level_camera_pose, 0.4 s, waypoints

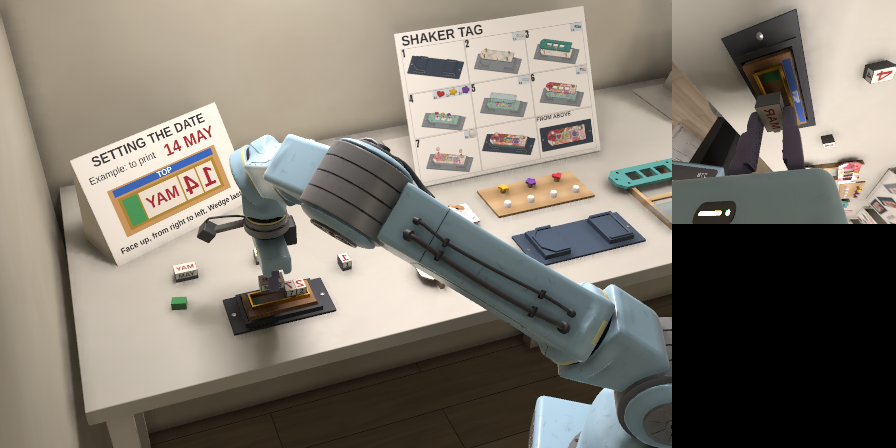R -108 815 948, 0 100 -1, -26 1 97, 23. Base. Camera 885, 0 60 80, 100 0 0
R473704487500600499474501597023 B500500500

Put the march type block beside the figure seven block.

R472704488500600499468501595013
